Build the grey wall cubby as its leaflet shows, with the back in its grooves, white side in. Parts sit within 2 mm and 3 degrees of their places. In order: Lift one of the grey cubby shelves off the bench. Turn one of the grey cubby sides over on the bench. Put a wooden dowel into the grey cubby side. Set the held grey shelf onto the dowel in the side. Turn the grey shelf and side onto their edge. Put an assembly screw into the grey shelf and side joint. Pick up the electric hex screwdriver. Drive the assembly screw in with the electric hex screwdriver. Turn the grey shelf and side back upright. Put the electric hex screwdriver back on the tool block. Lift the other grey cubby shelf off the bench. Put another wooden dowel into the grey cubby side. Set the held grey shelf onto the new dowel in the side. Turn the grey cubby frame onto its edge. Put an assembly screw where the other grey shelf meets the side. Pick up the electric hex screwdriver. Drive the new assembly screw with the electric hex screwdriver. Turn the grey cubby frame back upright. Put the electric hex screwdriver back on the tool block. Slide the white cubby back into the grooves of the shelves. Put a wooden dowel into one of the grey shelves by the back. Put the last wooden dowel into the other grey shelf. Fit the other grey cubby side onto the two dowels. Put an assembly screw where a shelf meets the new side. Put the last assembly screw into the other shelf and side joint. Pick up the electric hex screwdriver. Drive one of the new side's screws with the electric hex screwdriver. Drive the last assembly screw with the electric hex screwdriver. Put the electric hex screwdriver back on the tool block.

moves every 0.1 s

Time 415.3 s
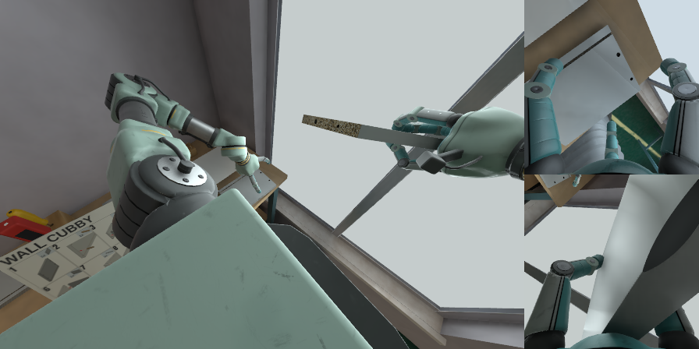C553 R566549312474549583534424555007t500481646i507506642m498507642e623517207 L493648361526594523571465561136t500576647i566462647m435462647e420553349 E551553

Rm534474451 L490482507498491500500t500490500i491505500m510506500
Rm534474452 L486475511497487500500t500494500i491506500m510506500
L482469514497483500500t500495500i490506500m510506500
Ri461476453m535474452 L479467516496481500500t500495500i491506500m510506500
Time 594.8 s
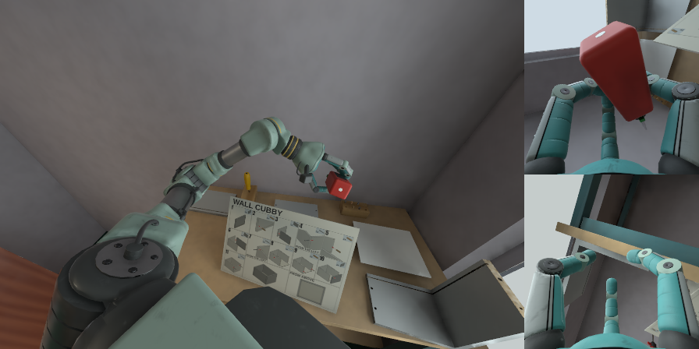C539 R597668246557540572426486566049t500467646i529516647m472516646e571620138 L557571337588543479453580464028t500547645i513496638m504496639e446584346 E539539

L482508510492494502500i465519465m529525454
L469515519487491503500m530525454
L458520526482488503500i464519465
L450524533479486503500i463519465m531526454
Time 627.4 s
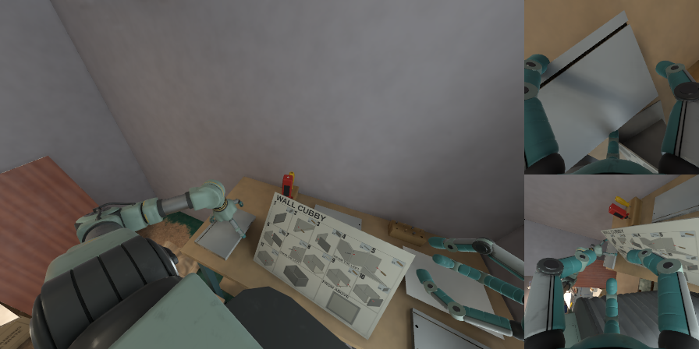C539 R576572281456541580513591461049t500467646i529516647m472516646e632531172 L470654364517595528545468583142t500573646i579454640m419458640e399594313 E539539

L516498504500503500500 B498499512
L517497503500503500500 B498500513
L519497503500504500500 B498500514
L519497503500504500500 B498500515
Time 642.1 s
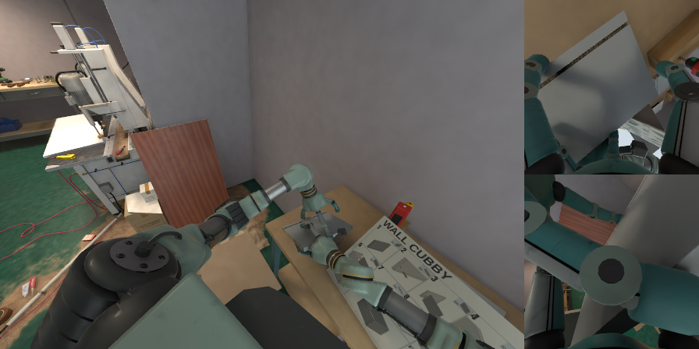C539 R542649343461541582514591461049t500467646i529516647m472516646e604605238 L564644354549585479579467552142t500573646i579454640m419458640e476609330 E539539

R496503506
hold
R499499500
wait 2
Ri499499499
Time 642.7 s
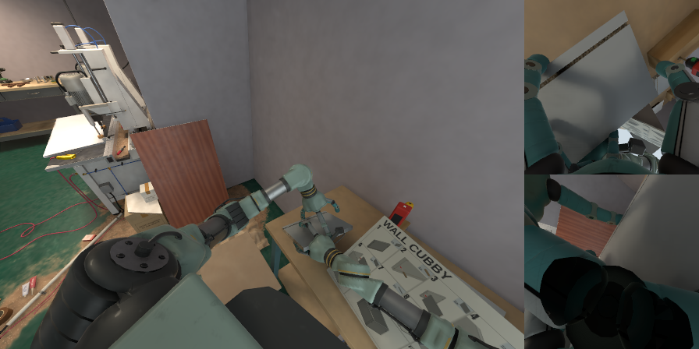C539 R541650344461542582514591461049t500467646i529516647m472516646e602606239 L564644354549585479579467552142t500573646i579454640m419458640e476609330 E539539

Rt500505500i495497499m504498500
Ri495497500
Rm504498500
Rt500505500i496498500m504498500
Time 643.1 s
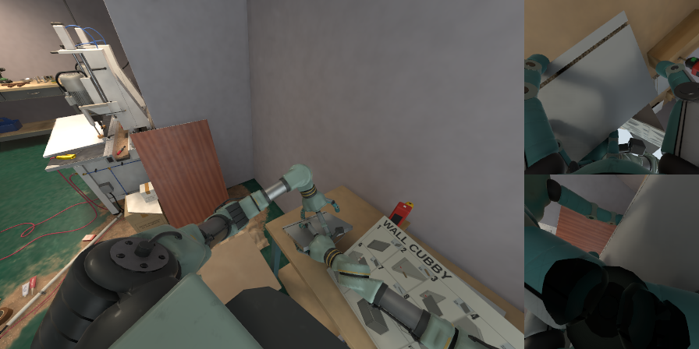C539 R541650344461542582514591461040t500472646i524514647m476514646e602606239 L564644354549585479579467552142t500573646i579454640m419458640e476609330 E539539

Ri495498500m504498500
Rt500505500i495497500m504498500
Rt500505500m504498500
Rt500505500i496497500m504497500
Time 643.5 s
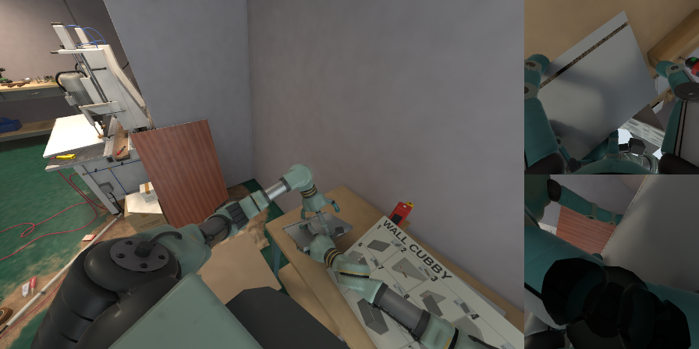C539 R541650344461541582514591461029t500478646i519511647m480512646e602606239 L564644354549585479579467552142t500573646i579454640m419458640e476609330 E539539

Rt500505500i495497500
Rt500505500m504497500 Lm570503502
Rt500499500i495497500m504498500
Rt500499500i500500499m504498500
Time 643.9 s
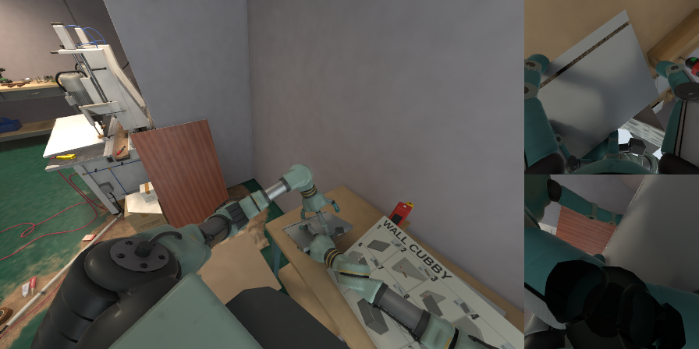C539 R541650344461541582514591461022t500479647i515509647m484510647e602606239 L564644354549585479579467551142t500573646i579454640m419458640e476609330 E539539

Rm504497500 Li434511504
Rm504497500
Ri501500500m504497500
Rt500502499i499499500m502499499
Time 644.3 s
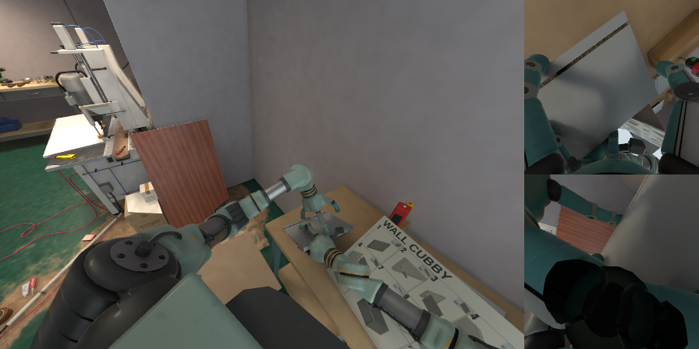C539 R541650344461542582514591461021t500478647i516510646m487508647e602606239 L564644354549585479579467551142t500573646i579454640m419458640e476609330 E539539

Rt500521490i477486486m523486484
Rt500536476i461477464m538477462
Rt500543466i458475450m542474447
Rt500542465i466476458m535474455
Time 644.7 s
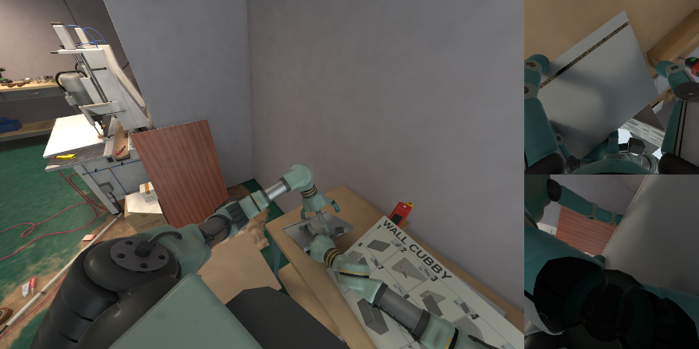C539 R541650344461541582514591461007t500482645i505507642m496507643e602606239 L564644354549585479579467552142t500573646i579454640m419458640e476609330 E539539

Rt500541467i464475455m536474452
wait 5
R501498497
hold
hold
hold
hold
Lt500512498i451501509m554492507
Lt500528488i461495507m544486505
Lt500528486i466493507m539484505
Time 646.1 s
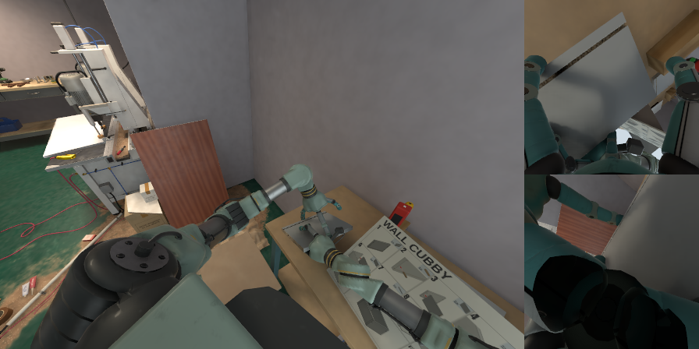C539 R541650344461541582514591461007t500482645i505507642m496507643e602606239 L564644354549585479579467552142t500591641i580450639m419452639e476609330 E539539

Li467495507m537486504
R503498499 Li469496506m535490504
Li470496506m534491504
Li472496506m533493505
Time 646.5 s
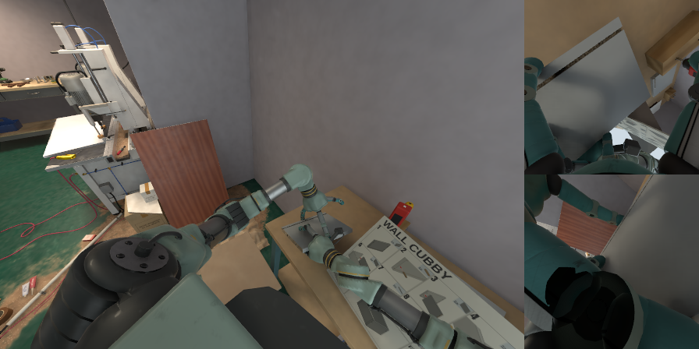C539 R540650344461541582514591461007t500482645i505508642m495507643e601607239 L565643354550584479578467553142t500603632i580447637m420443636e476609330 E539539

Li474496506m531494505
Li475497506m529496506
Li477497506m527496506
Li479497506m525497506
Rt500540468 Li481498506m522498506
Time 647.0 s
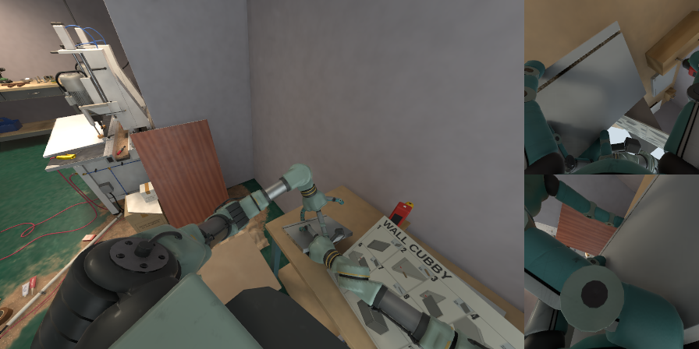C539 R541650344461541583513591461007t500483645i504508642m495507643e601607238 L564643354550584479578467552142t500603632i577445638m426441638e476609330 E539539

Li487499504m515500504
Li489499504m512500504
Li491499503m509501503
Rt500540469 Li493499502m506501502
Li495499501m503501501
Ri466474455 Li497499501m501501501
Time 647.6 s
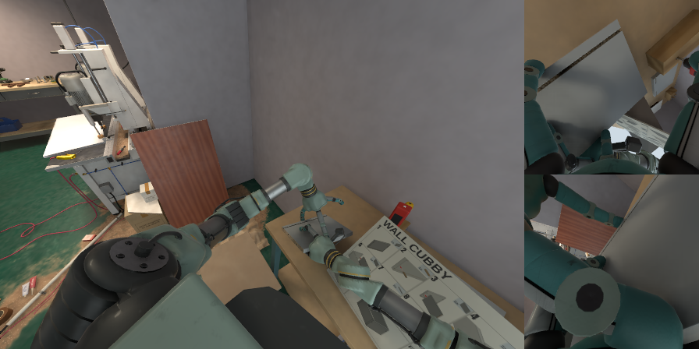C539 R541650344461541582513591461007t500483645i504508642m495507643e602607239 L564643354549584479579467552142t500603632i578446638m425444638e476609330 E539539

Li500499500m499500500
L499499497500500501500i502499499m496500499
Ri466474454 Li503500498m494499497
Li505500497m492499496
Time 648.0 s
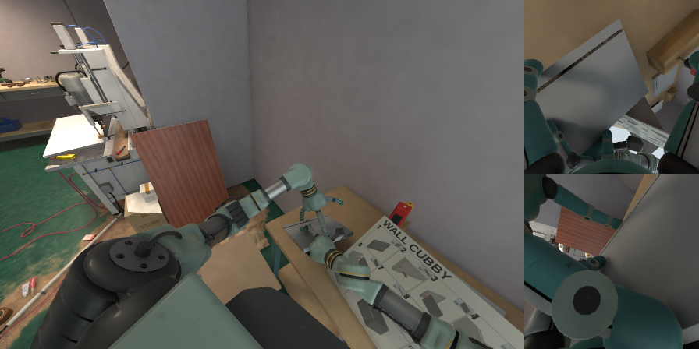C539 R541650344461541582513591461007t500483645i504508642m495507643e602606239 L564643354549585479579468552142t500603632i579445637m424446639e476609331 E539539

Li508503497m490499495
Li508503497m488498494
Li506502497m487498492
L500499497m487497491
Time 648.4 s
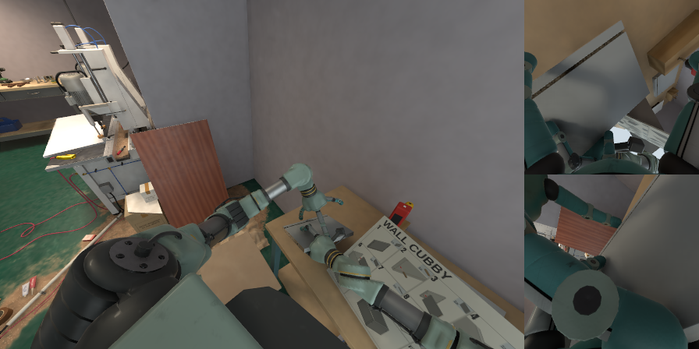C539 R542650344462541583514591461007t500483645i504508642m495507643e602606239 L563644354548585479579468552142t500603632i588448634m420447638e476609331 E539539

Li502500499m486497490
Lm485497490
Ri466474453 Lm485497489
Lm484498489
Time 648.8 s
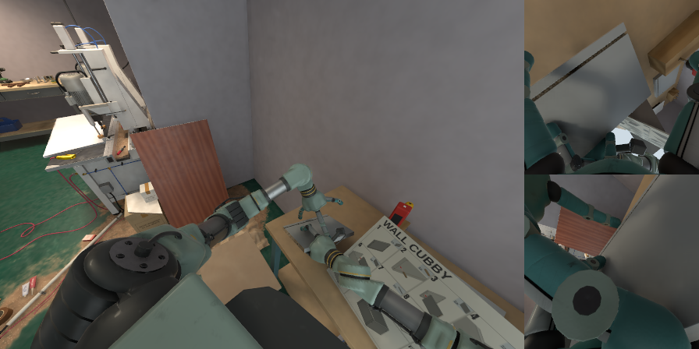C539 R542650344462541583514591461007t500483645i504508642m495507643e602606238 L563644355548585479580468551142t500603632i590448633m415450636e476609331 E539539

Rt500539470 Lm484497488
Lm484497487
Lm484496487
Lm484495486
Lm484494486
hold
Ri466474452 Lm484493486
Lm484493485
Lm484493485
L501496496m484493485
L499495499m484492485
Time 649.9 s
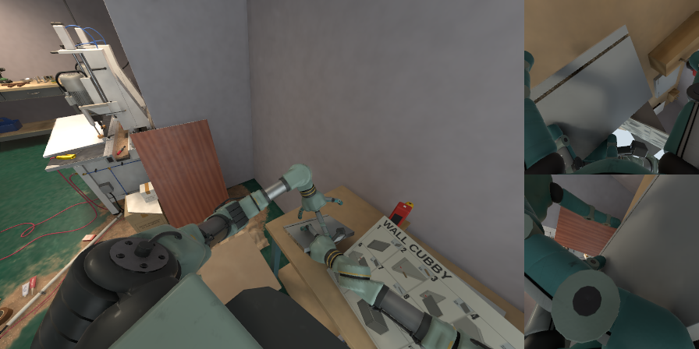C539 R542650344463542583514591461007t500483645i504508642m495507643e602607238 L563644355548585480580467551142t500603632i590448633m411450634e476609330 E539539

L496493504m485492484
Rt500539471 L491489511499500500500m486493483
L486483518m487493483
Ri466474451 L480474520m489494483
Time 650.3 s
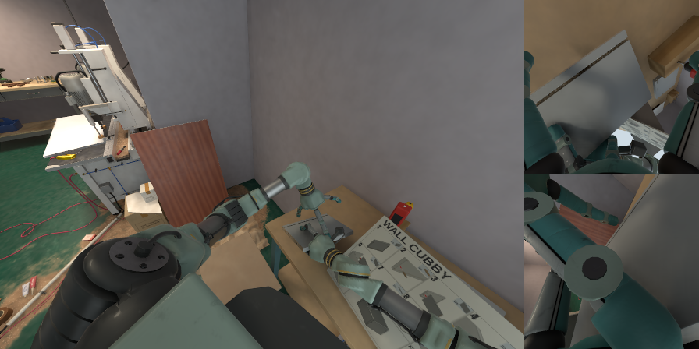C539 R541650344463542583515591460007t500483645i504508642m495507643e602606239 L562644357548585481579467551142t500603632i590448633m408449634e475608332 E539539

L477468519499501500500m491493483
L479468514m498497491
L484473508m507502504
L490482503m510504507
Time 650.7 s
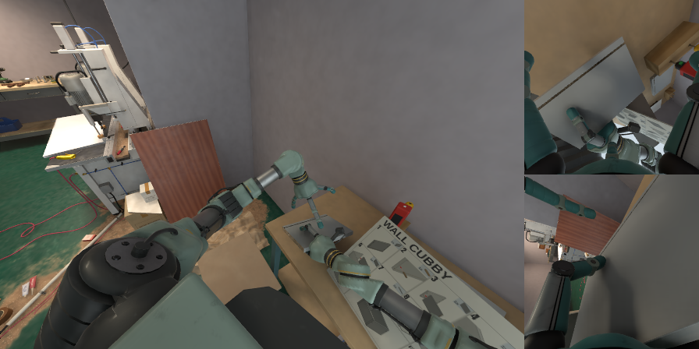C539 R541650344461542582514591460007t500483645i504508642m495507643e602606239 L556635363548585480579467551142t500603632i590448633m401444626e471602336 E539539

Lm509504506
hold
hold
Ri466473450
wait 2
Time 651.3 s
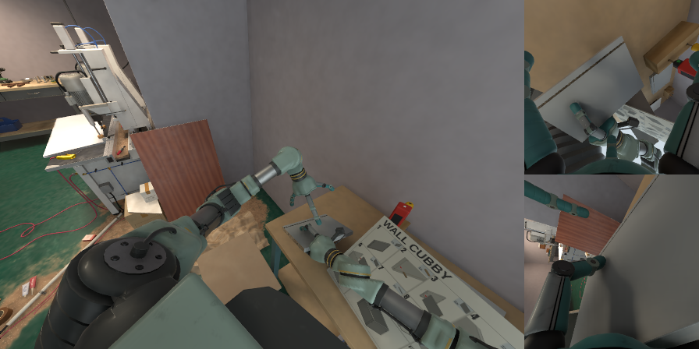C539 R541650344461541582514591461007t500483645i504508642m495507643e602606239 L554632363548585479580467551142t500603632i590448633m411449633e469601337 E539539

hold
Lt500498501i498501501m501501501
Lt500493506i493504506m506503506
Lt500485511i487508510m513507510
Rt500539472 Lt500482512i484509512m516509512
Lt500485509i487508509m514508509
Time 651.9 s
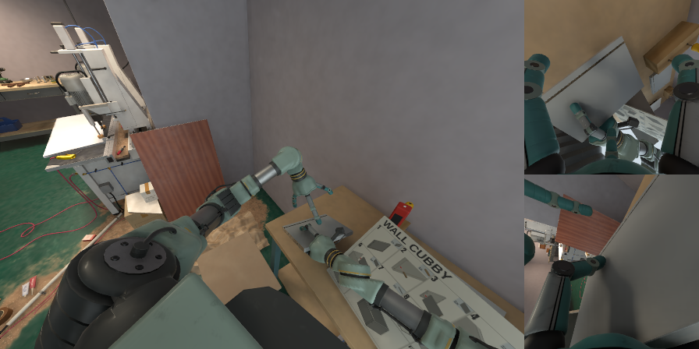C539 R541650344461541582514591461007t500482645i504508642m495507643e602606239 L554632363548585479580468551142t500587644i577455643m423455643e469601337 E539539

Ri466473449
Ri467473449m536474451
Ri468473449m535474452
Lt500498500i497501501m503502501
R497493499501500498500i467473449m536474452 L498492497t500490500i490505501m510506501e503500500
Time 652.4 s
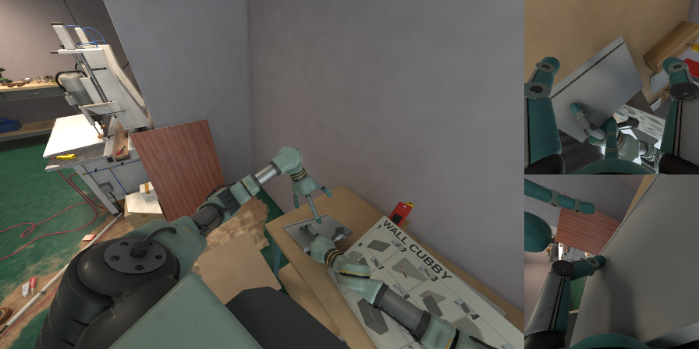C539 R541650344461541582514591461007t500482645i504508641m495507643e602606239 L554632363548585479580467551142t500581647i571459646m429459646e469601337 E539539

R494486501502499496500 L494484495501499500500t500489500i489506500m511506500
R486472502504498493500 L487468492501498499500t500489500i490506500m510506500
R478458503506497489500e500485516 L479453489502497499500t500493499i491505499m509505499
R471445500507496486500t500539472i466473449 L471438487502497498500t500494500i490506500m510506500
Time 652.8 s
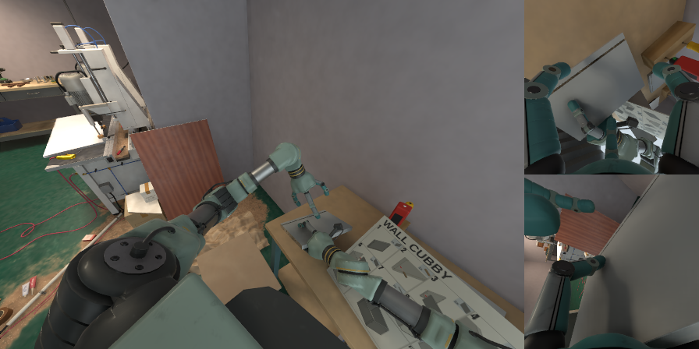C539 R539646345462541583517591463007t500482645i504508641m495507643e602604241 L552627363549585481579467552122t500569647i560465647m441466647e466599338 E539539

R467436496507495485500m537474452 L466430485503496498500t500495500i490506500m510506500
R466432489506494485500 L462426484504496497500t500494500i490506500m510506500
R467431483506494485500 L460425483505496497500t500493500i490506500m510506500
R469432477505493486500 L459425483505496496500t500492500i490506500m510506500
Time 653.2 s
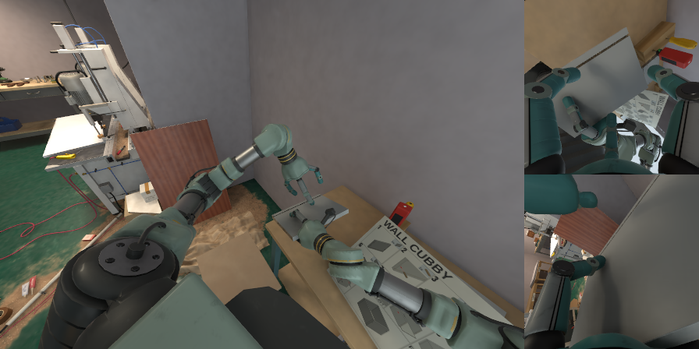C539 R529626343464541583534589471007t500482645i504508642m495507643e603594248 L541605358552584487575462554096t500561647i547473647m454473647e453589344 E539539

R469432472505493486500e503458524 L459424483505496496500t500491500i490506498m510506497e461457510
R471433468505493487500i466473448e502456523 L458424483505495495500t500491500i490506494m510506493
R472434464506493487500e501457521 L458423483505495495500t500491500i490506490m510506490
R474435461506492487500 L458423482505495494500t500492500i489506488m511506489
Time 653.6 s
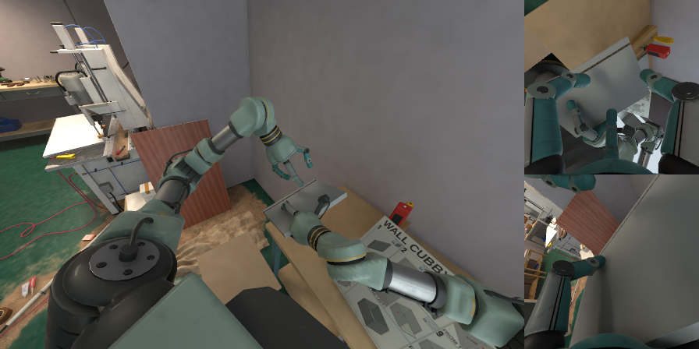C539 R520606335463542583548585478007t500482645i504508641m495507643e604582255 L529582354557582495570455555069t500550647i534481641m467481641e440576346 E539539

R476438459506492487500 L459424481505495494500t500488494i490506491m510506492
R480446463505493489500 L459426480504496493500t500488490i490505495m509505495
R484458470504494492500 L459429479504496493500t500489488i491505498m508505498
R490473480503496495500 L464439481503497493500t500488491i489506500m511506500
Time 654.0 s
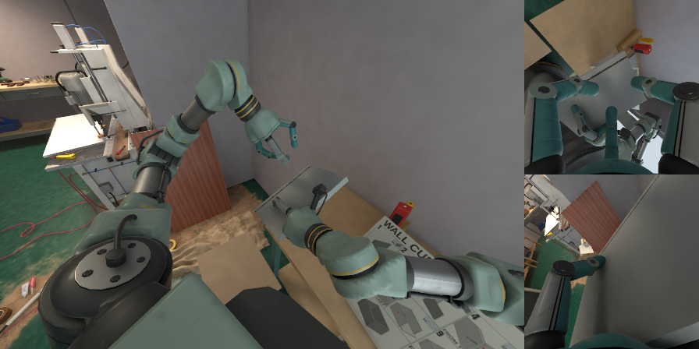C539 R513589324462542582559580487007t500482645i504508641m495507643e604568261 L517560350562578502564448556042t500536638i522487633m478487633e429561346 E539539

R495485489 L472452484502498494500t500491495i491505500m509505500
L482469489501499496500t500492498i496503500m505502500
R500496497 L491483493t500495499i497502499m503502499
Lt500495500i499501500
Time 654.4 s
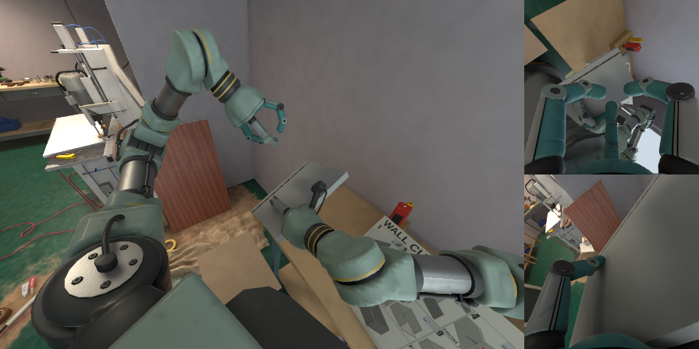C539 R512586322461541582560579489007t500482645i504508641m495507643e604565262 L509548346566575505560443557024t500526633i515492633m485491633e423554344 E539539

Ri466473447 Lt500494500m501501500
Lt500494500
Rt500538473 Lt500494500
Lt500497500i499500500
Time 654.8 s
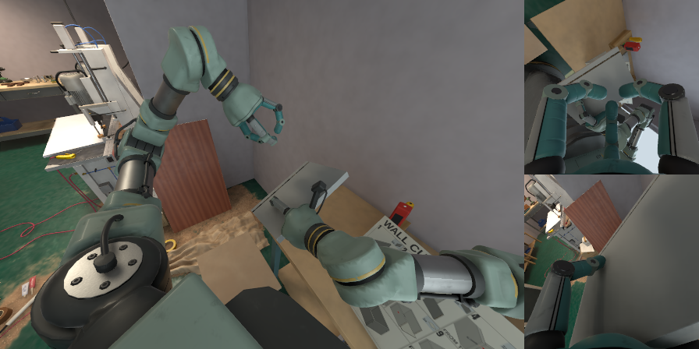C539 R512586322461541582560579489007t500482645i504508641m495507643e604564262 L509547346566575504560443557018t500520633i514492633m486492633e422554343 E539539

Lt500496498i493504496m507504496
Lt500500499i499501500m501500500
Lt500498500i501500500m499500500
hold
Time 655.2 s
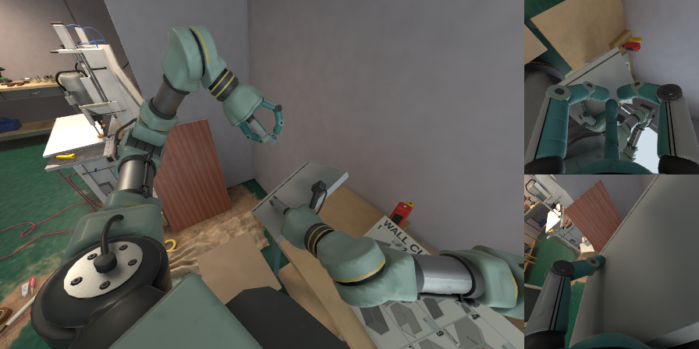C539 R512586322461541582560579489007t500482645i504508641m495507643e604564262 L509547346566575504560443557012t500517632i511494632m489493632e422554343 E539539

Lt500499501m498499501
L500498497
hold
Ri466473446
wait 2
B500500497
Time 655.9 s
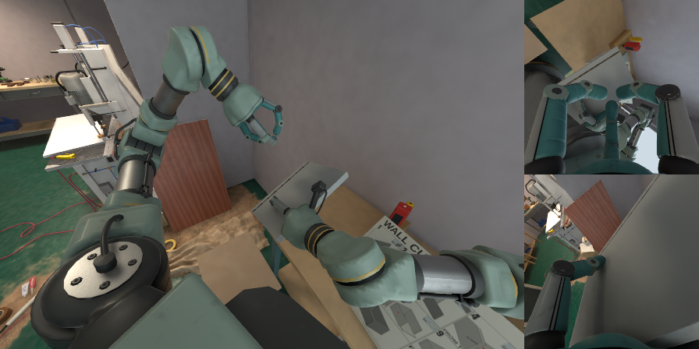C539 R512586322461541582560579489007t500482645i504508641m495507643e604564262 L509547346566575504560443557015t500516633i513493632m487492633e422554343 E539539

B501500492
B501499485
B502499479
B502499474
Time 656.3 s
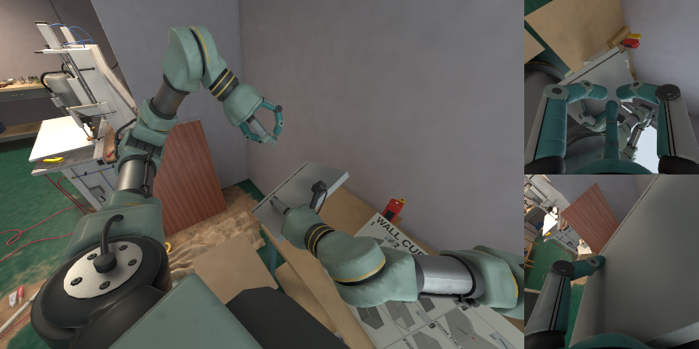C539 R512586322461541582560579489007t500482645i504508641m495507643e604564263 L509547346566575504560443557015t500516633i513493632m487492633e422554343 E539539

B503499468
B503498463
B503498457
Ri466473445 B504498452
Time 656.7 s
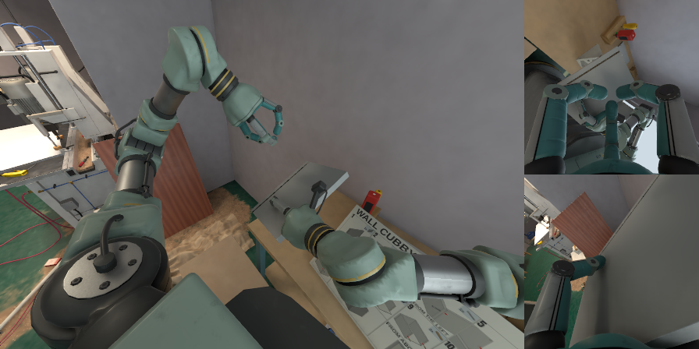C539 R512586322461541582560579489007t500482645i504508641m495507643e603564263 L509547346566575504560443557015t500516633i513493632m487492633e420554342 E539539

B504498447
Rt500538474 B505497442
B505497437
B505497433
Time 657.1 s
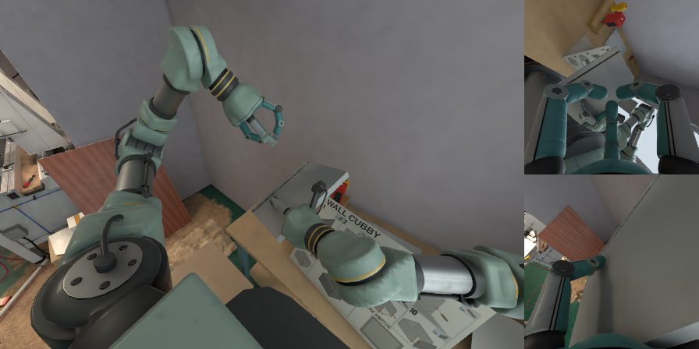C539 R512586322461541582560579489007t500482645i504508641m495507643e603564264 L509547346566575504560443557015t500516633i513493632m487492633e420554341 E539539

B505497429
B506496426
R500498497501500499500 B506496422
R500498498 B506496419
